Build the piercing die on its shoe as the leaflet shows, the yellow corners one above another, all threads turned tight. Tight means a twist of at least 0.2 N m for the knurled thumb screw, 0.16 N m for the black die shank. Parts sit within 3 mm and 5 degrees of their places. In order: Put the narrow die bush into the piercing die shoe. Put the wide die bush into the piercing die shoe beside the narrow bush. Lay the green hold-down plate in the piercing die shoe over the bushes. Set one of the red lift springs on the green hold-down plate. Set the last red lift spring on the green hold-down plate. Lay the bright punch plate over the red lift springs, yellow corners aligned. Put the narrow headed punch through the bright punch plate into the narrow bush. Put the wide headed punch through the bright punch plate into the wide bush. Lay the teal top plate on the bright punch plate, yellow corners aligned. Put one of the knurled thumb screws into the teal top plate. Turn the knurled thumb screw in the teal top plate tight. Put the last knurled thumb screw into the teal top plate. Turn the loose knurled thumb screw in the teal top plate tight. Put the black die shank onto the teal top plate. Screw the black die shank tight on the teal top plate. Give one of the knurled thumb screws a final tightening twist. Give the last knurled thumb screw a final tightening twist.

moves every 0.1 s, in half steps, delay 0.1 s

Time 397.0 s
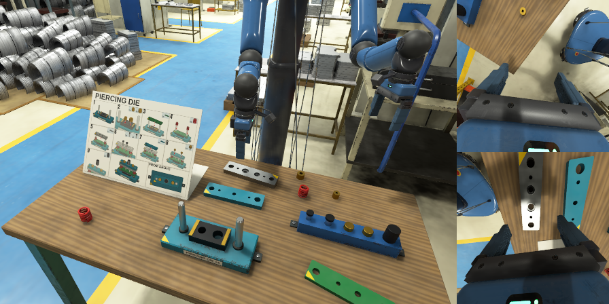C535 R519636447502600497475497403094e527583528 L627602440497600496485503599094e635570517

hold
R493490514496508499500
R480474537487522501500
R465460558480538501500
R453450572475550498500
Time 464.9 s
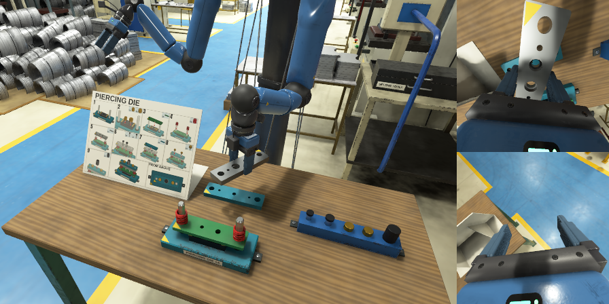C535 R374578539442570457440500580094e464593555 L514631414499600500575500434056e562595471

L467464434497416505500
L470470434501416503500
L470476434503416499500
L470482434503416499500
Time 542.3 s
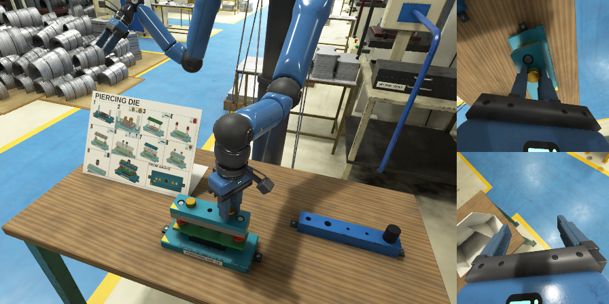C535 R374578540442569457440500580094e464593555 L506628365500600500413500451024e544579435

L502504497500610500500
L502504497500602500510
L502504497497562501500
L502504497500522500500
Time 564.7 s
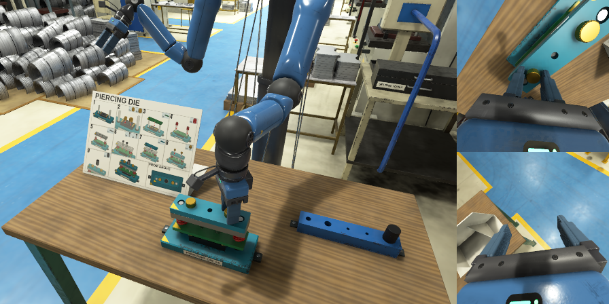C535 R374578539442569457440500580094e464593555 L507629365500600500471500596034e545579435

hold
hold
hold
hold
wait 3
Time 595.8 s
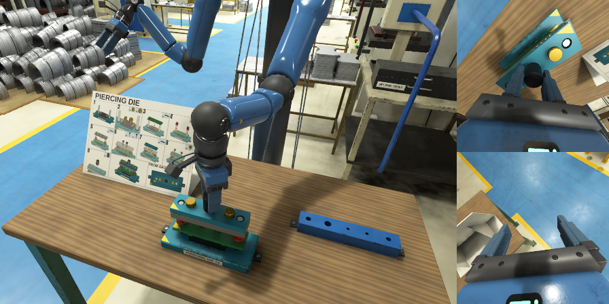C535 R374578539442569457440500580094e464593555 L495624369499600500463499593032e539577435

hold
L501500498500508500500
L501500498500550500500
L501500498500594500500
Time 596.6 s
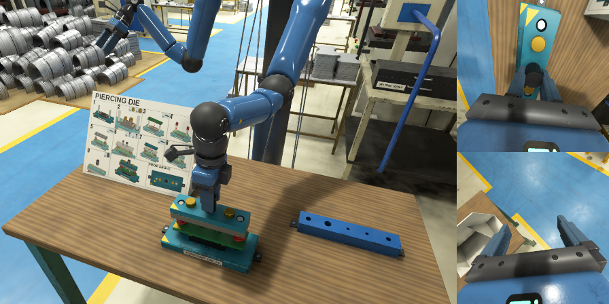C535 R374578539442569457440500580094e464593555 L495624369500600501553499585032e539576434

L498500499499616502500
L498500499500616500500
L498500499502616501500
L498500499501616503500
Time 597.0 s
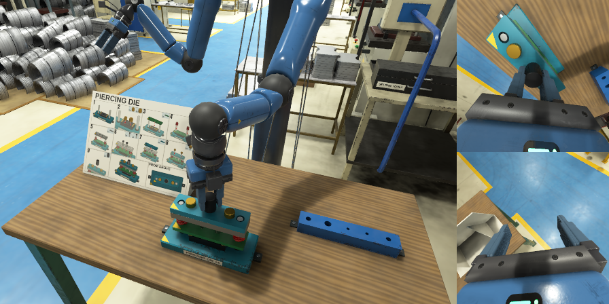C535 R374578539442569457440500580094e464593555 L494624368500600500599500512032e538576434

L499500502501616503500
L499500502502616501500
L499500502502616501500
L499500502502616501500
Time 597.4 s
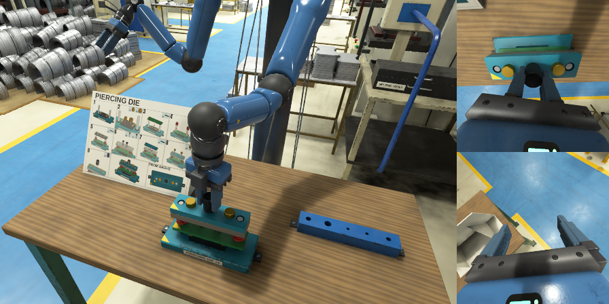C535 R374578539442569457440500580094e464593555 L494624369500600500572500430032e538576434

L501500503502616501500
L501500503502616501500
L501500503502616501500
L503500502502616501500
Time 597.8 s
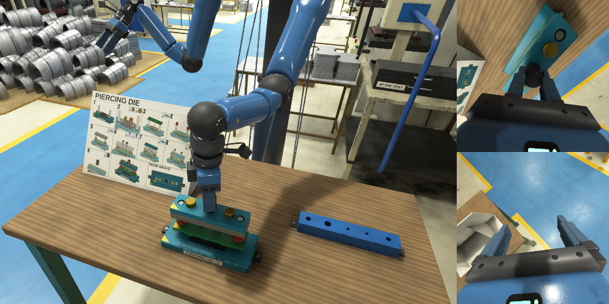C535 R374578539442569457440500580094e464593555 L493624369500600500491500400032e538576435

L503500502502616501500
L503500502502616501500
L503500502502616501500
L504500501502616501500
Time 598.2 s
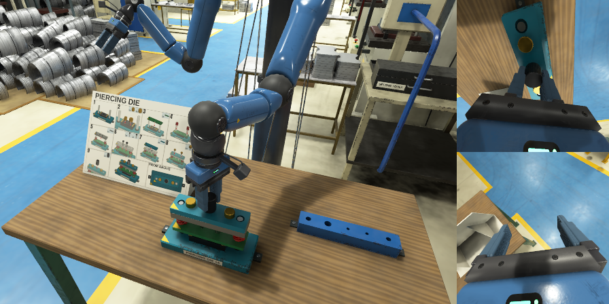C535 R374578539442569457440500580094e464593555 L494624370500600500417500445032e538577435

L504500501502616501500
L503500499502608501500
L503500499503566499500
L503500499503522499500
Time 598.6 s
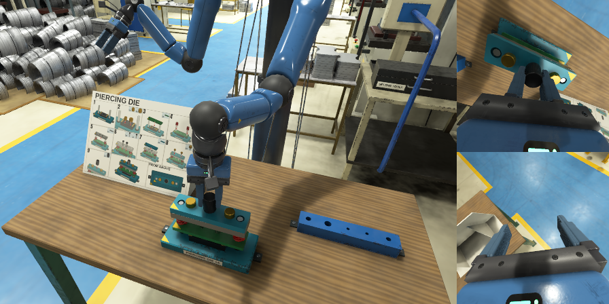C535 R374578539442569457440500580094e464593555 L494624370500600500403500523032e539577435

hold
hold
L500500500500500500510
hold
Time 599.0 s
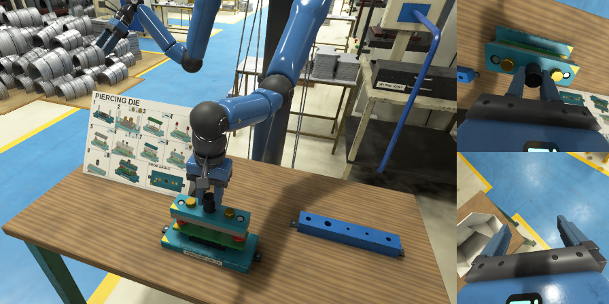C535 R374578539442569457440500580094e464593555 L494624370500600500404500527032e539577435

hold
hold
hold
hold
L502498501500492500500
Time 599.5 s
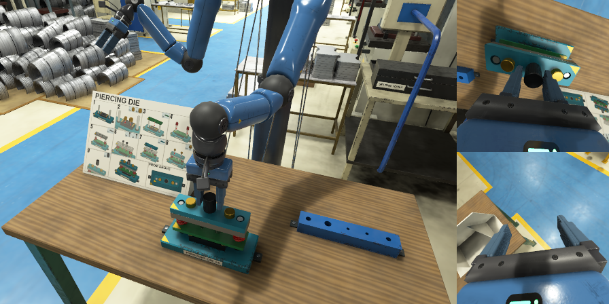C535 R374578539442569457440500580094e464593555 L494624370500600500404500527042e539577435

L500498500500450500500
L498500499500406500500
L497500501500388500500
L497500501501386498500
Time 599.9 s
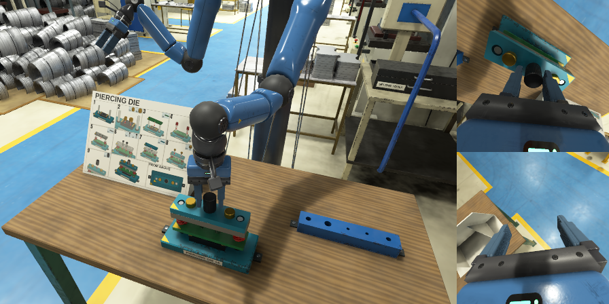C535 R374578539442569457440500580094e464593555 L494624370500600500402500479042e539577435

L498500499501384498500
L498500499500384500500
L498500499500384500500
L501500498500384500500
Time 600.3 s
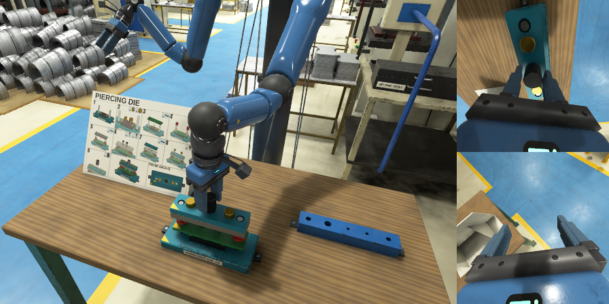C535 R374578539442569457440500580094e464593555 L493624369500600500455500411042e538576435

L501498498500384500500
L501498498500384500500
L501500496501384498500
L502500497501384498500
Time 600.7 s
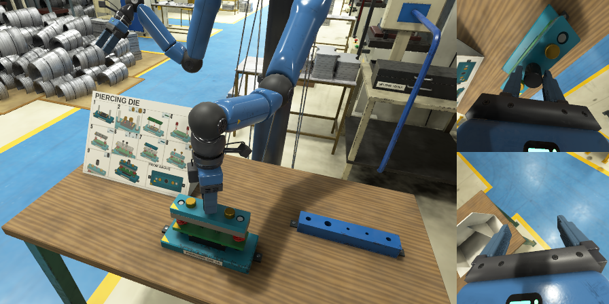C535 R374578539442569457440500580094e464593555 L494624369500600500541500409042e538576434

L501498498500384500500
L503498499500384500500
L503500499500384500500
L503500499500384500500
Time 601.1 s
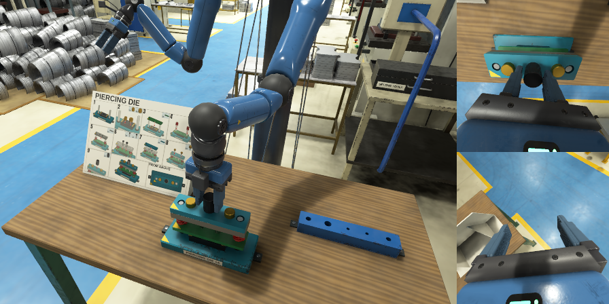C535 R374578539442569457440500580094e464593555 L494624368500600501597500476042e538576434

L504500501501384498500
L503500502501384498500
L502500501500384500500
L502498501498384499500
